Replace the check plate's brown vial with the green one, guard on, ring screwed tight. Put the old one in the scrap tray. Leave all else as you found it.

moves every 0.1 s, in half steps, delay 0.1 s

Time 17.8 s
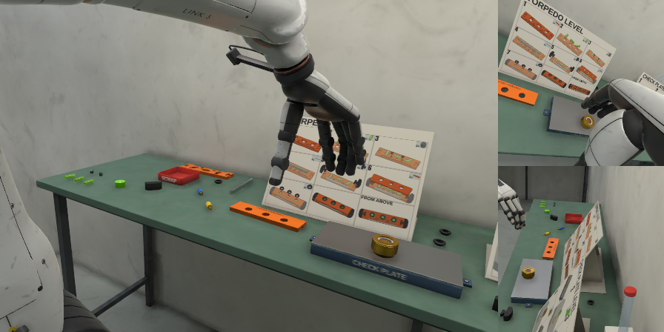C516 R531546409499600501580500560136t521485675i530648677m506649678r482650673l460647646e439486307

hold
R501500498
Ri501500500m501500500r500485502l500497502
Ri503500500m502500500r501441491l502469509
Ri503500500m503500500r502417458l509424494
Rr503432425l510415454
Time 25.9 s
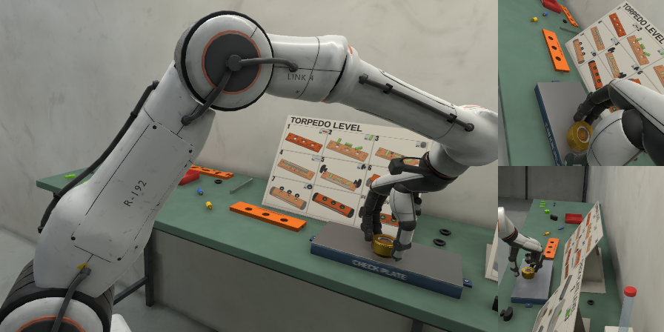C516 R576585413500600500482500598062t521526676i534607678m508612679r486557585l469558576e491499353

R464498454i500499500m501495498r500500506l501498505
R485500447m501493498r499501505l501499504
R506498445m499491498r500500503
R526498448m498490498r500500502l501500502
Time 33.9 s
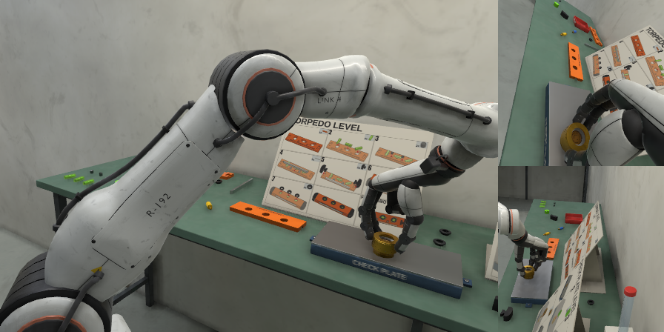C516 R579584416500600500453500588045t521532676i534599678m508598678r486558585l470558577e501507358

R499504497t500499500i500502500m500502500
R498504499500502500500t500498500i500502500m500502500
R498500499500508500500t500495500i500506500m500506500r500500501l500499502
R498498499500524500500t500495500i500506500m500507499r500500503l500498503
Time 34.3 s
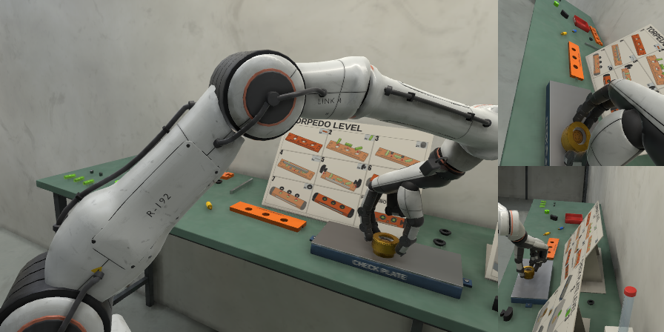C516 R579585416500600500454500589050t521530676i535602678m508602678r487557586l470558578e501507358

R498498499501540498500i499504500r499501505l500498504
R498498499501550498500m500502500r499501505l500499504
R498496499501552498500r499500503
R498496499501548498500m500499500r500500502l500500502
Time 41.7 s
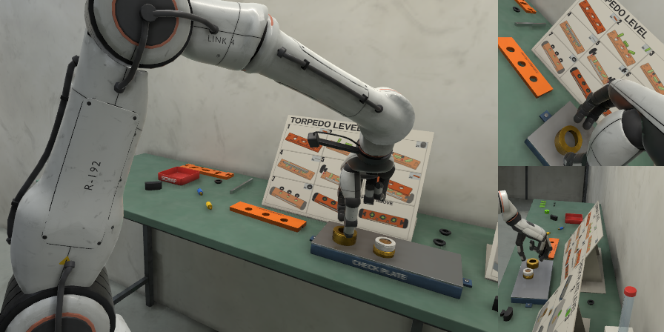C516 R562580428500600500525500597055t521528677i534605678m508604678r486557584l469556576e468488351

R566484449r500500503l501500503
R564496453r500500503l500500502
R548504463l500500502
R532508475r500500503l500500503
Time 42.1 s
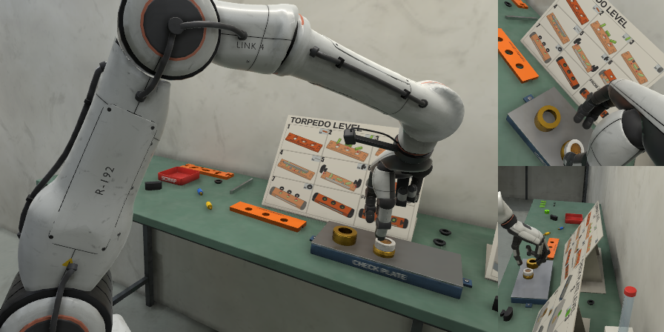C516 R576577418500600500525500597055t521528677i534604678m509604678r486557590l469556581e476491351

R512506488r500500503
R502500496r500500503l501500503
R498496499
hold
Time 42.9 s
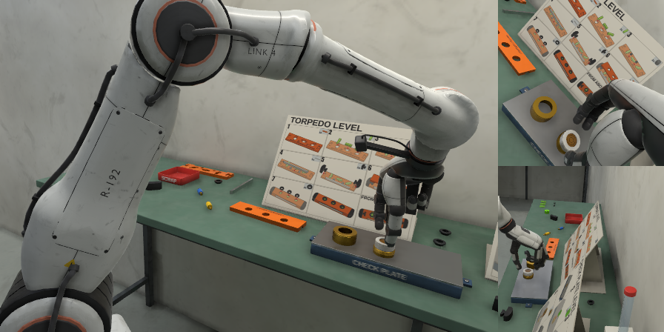C516 R579580416500600500525500597047t521532677i534600678m509601678r486557594l470556585e479492351

R498524499t500504500i500494500m500495500
R498516499t500504500i500494500m500495500
R498512499t500504500i500494500m500495500
Rt500505500i500494500m500495500
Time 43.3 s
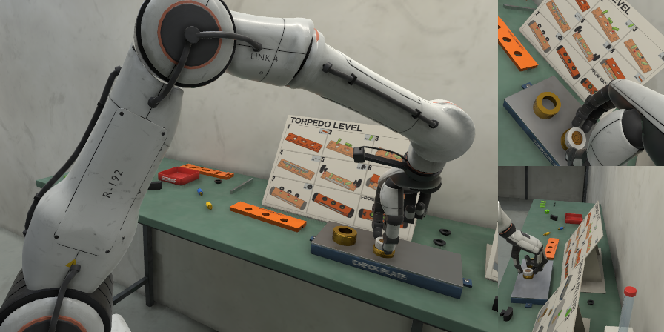C516 R579585416500600500525500597036t522537677i534593678m509594678r486557594l470556585e480493351

Rt499500500i500499500m500495500
Rt500504499i499497499m500499499r500500499l500500499
Rt501509498i499495498m500498498r500500496l500500497
Rt501513497i499493498m500496498l501500496
Rr500500496l501501496
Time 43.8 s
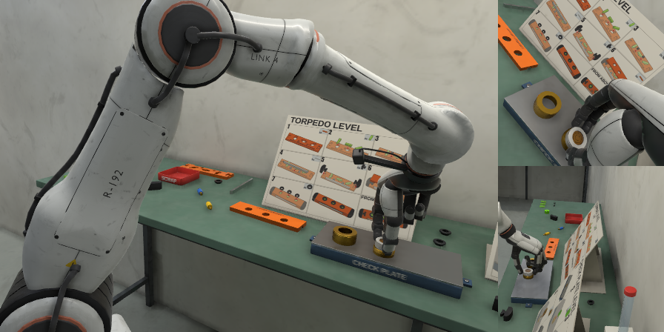C516 R579585416500600500525500597033t521537677i534592678m509593678r486557592l470556583e481493351

Rm500495498r500500496l501501496
Rr499500496
Rr499501496l500501497
R498490499m499495499r500501496l500501497
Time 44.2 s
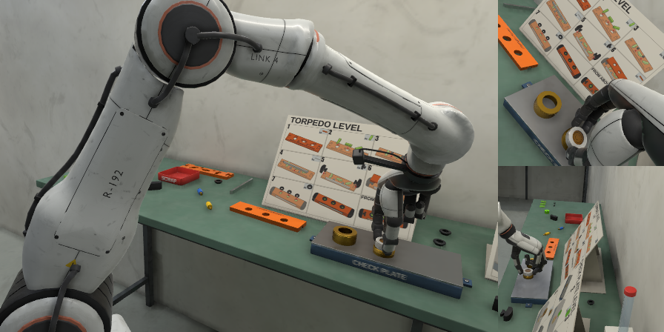C516 R579585416500600500526500597032t521538677i534591678m509592677r486557587l470557578e481493351

R498480499
R498468499r500501496l500501497
R504464495
R529470485
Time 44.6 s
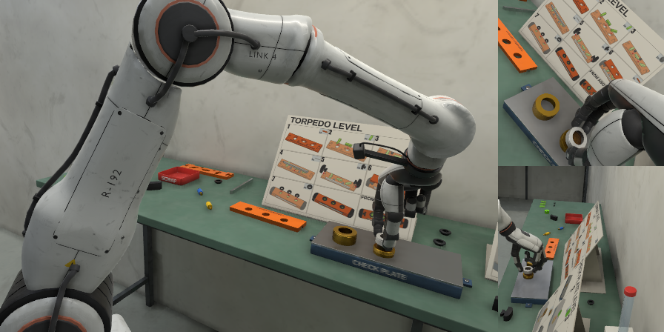C516 R578582416500600500526500597032t521538677i534591678m508592678r486558583l470558575e480492351

R557482473r499502498l500501498
R572500465
R569514466
R549530475
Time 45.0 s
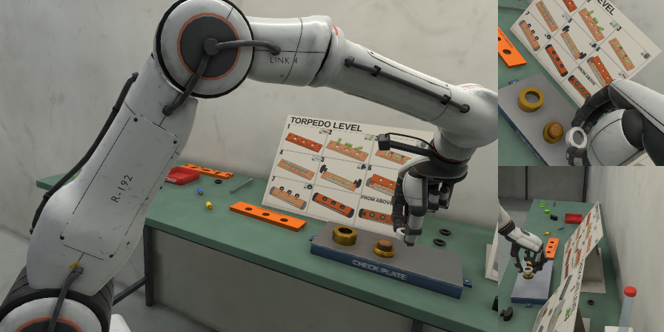C516 R589578411500600500525500597032t521538677i534591678m508592678r486560580l469559572e487496351

R529540485
R512538493
R504530497
R500518500
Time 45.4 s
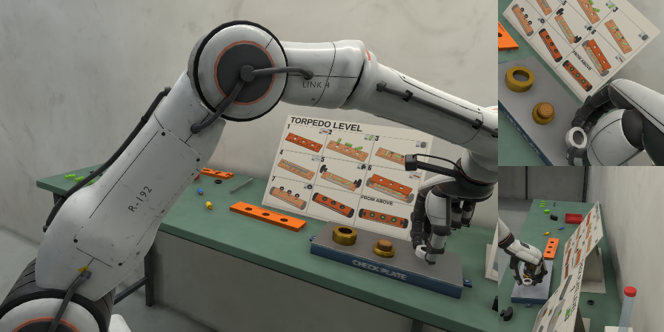C516 R597586408499600500525500597032t521538677i534591678m508592678r485560579l469560572e495501351

R498508499
hold
hold
hold
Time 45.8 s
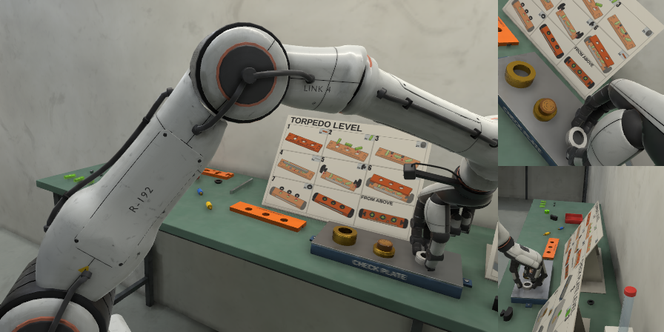C516 R597589408500600500525500597032t521538677i534591678m508592678r485560579l469560572e496501351

Rt501506499i499496499m500498499
Rt499500500i500499500m500499500
Rt500499500i500501500m500501500
Rt500499500i500502500m500502500
R498496499t500498500i500503500m500503500
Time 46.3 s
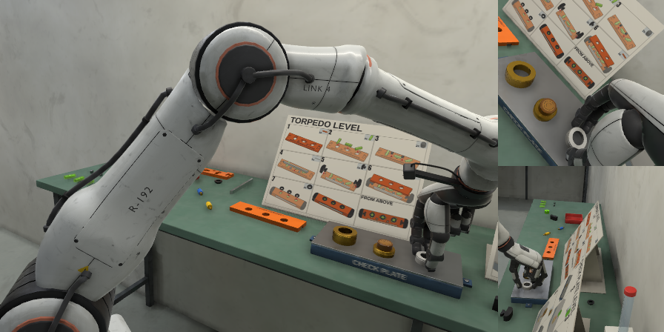C516 R597589408500600500525500597035t521536677i534592678m508593678r485560579l469560572e496501351

R498492499t500497500i500503500m500503500
R498484499t500494500i500508500m500506500r500500504l501498505
R498476499t501497500r500498505l500498504
R498466499i500504500m500504500r501496506l501497508
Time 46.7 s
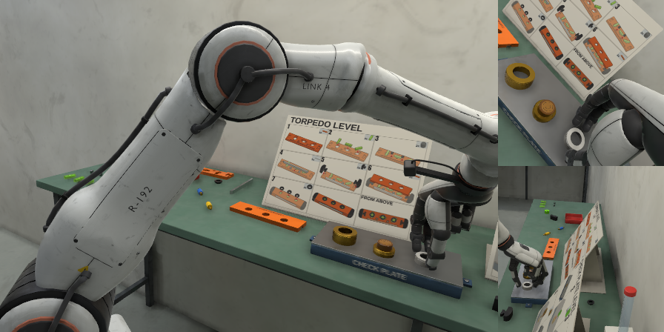C516 R597586408500600500525500597045t521532677i534599678m509598678r486560582l469558575e495501351

R494458504r500498507l500499505
R466460515r500499506l501500504
R438470528r500501505l501500502
R427484532r500500503l501500502
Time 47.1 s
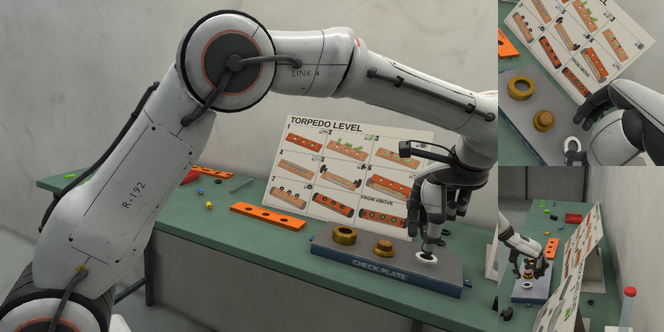C516 R593579410500600500526500597048t522532677i534601678m509601678r486557590l469557581e492499351

R434494529r500500503l500500502
R450504521l500500502
R467506513
R481504507l501499501
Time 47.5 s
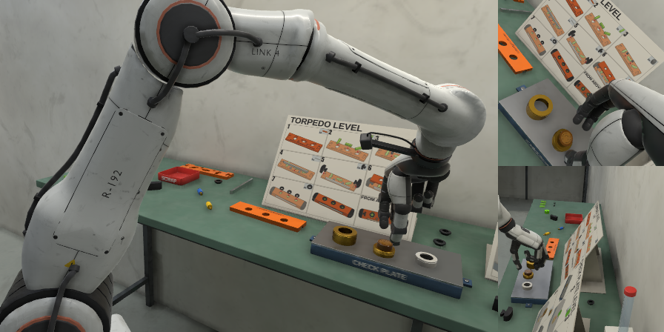C516 R580578415500600500526500597048t522532677i534601678m509601678r486557593l469556584e481493351

R493500501l501499501
hold
hold
R498510499t500505500i499494500m500495500
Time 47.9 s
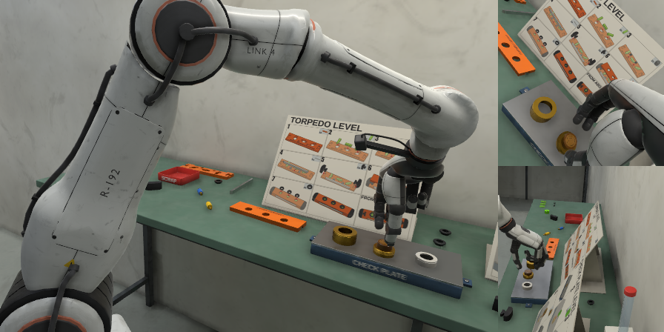C516 R579579416500600500526500597048t522532677i534601678m509601678r486557594l470555585e479492351

R498520499
R498526499t500505500i500494500m500495500
R498524499t500504500i500494500m500495500
R498518499t499504500i500494500m500495500
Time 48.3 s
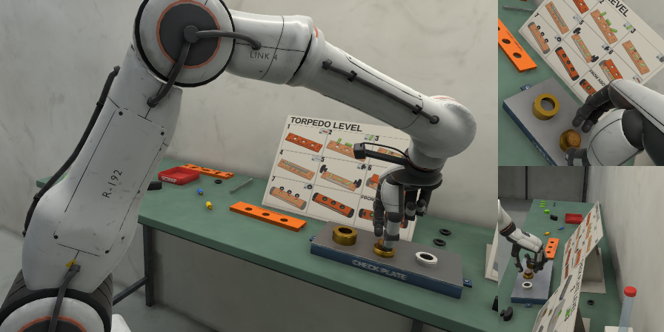C516 R579584416500600500525500597036t522537677i534594678m508595678r486557594l470555585e480493351

R498512499t499504500i500494500m500495500
R498506499t500505500i500494500m500495500
Rt500505500i500494500m501500500
Rt501503499i500497499m500498499
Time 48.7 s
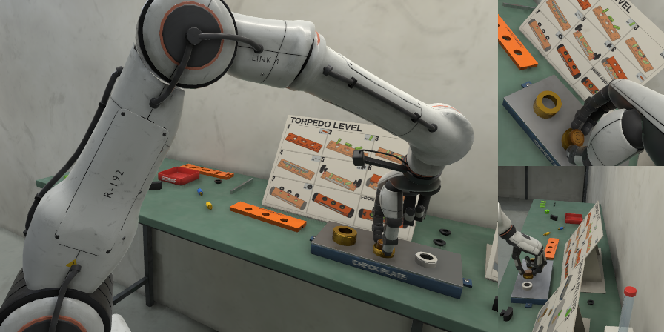C516 R579586416500600500526500597027t521541677i534588679m509590679r486557594l470555585e481493351

Rt501508498i499496498m500496498r500501497l500501497
Rt501512496i499494497m500494497r500500496l501500496
Rr500500496l501501496
Rt501512497i499492498m500492498r500500496l501501496
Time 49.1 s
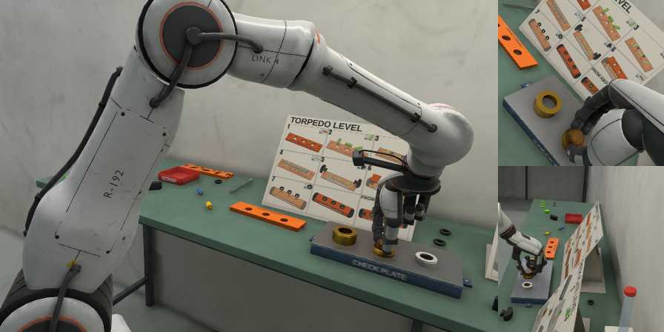C516 R579586416500600500526500597025t521543676i534588678m509591678r486557591l470556581e481493351

Rr500500496
Ri498492498r500501496l500501497
Rm500492497r500501496l500501497
hold
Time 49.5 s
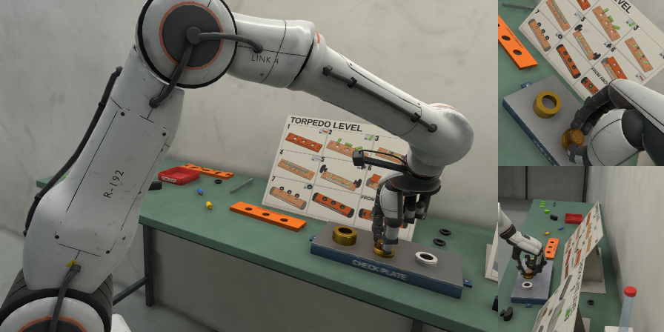C516 R579586416500600500526500597025t521543676i534587678m509590679r486558586l470557577e481493351

R497494496r499501496l500501497
R497484496
R496470498
R493458501t503511498r500502498l500501498
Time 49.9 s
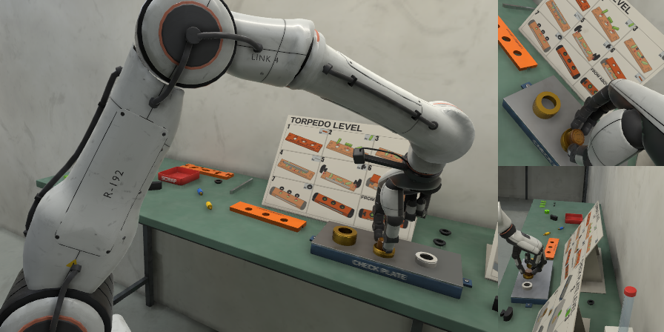C516 R579584416500600500526500597023t520543676i534587678m509588678r486558581l469559574e481493351

R469458519500498500500
R439464540500494500500
R419476555498494499500t502512497m499496498r499502499
R410486560498494499500
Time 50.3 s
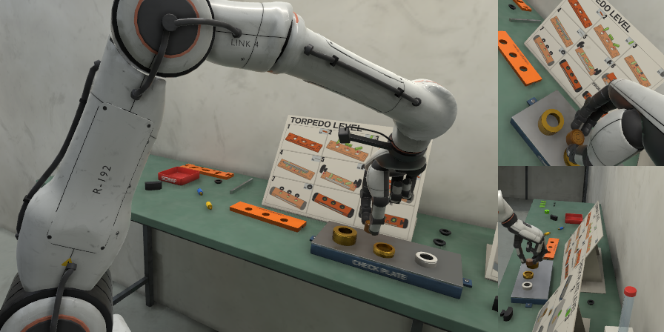C516 R570576422500600500523500597024t521543677i534587678m509588677r486560580l469560572e475490351

R408494561500492500500
R410496560502492501500
R408498561501492503500
R408498559501492503500
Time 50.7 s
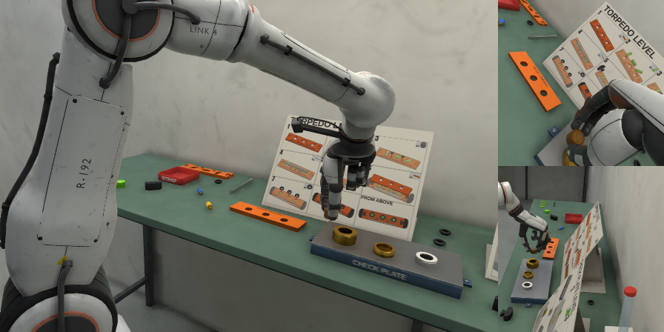C516 R550575435501600500518500598023t521543677i534587678m508588677r485561579l469560572e463487350

R408498561502492501500
R411498558502492501500
R409498561502492501500
R411498562502494501500
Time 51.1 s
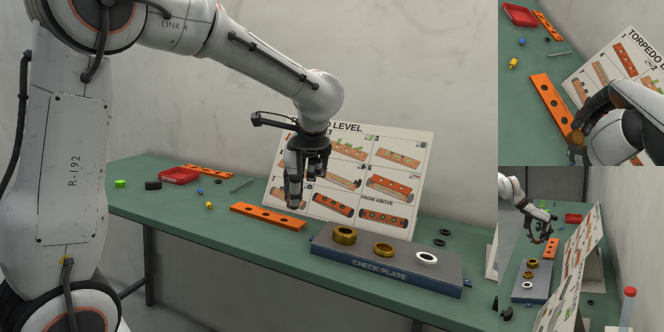C516 R530575448500600499512501599023t521543677i534587678m508588677r485561579l469560572e456486349

R413498563502492501500
R416498567502492501500
R418498572502492501500
R420498573504494502500
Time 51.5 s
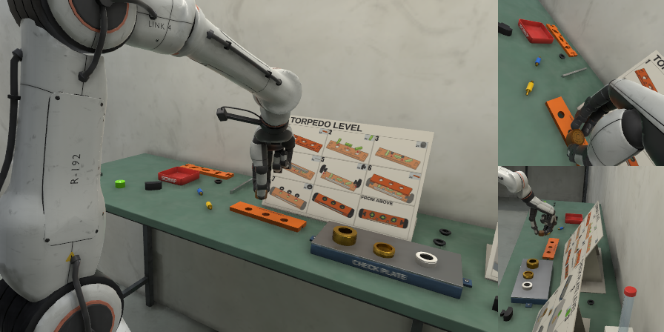C516 R510575463501600499507501600023t521543677i534587678m508588677r485561579l469560572e453485350

R425496575504494502500
R426498578502492501500
R429498582502492501500
R432498583504492502500
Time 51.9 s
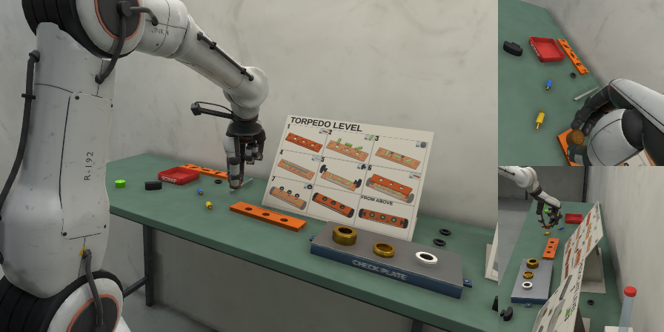C516 R494575480501600499501501600023t521543677i534587678m508588677r485561579l469560572e453486356

R435498587504494502500t501512497
R437498588504494502500m500497500
R440498587504492502500
R439496588504492502500
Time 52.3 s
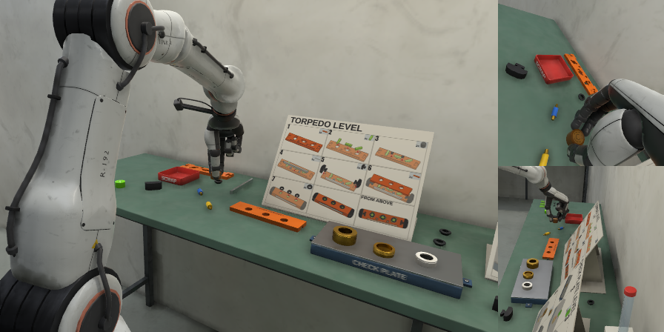C516 R479575499500600499496501600023t521543677i534587678m508588678r485561579l469560572e454490368

R439498588502494501500
R439498588502494501500
R439498588504492500500
R439498588504492500500
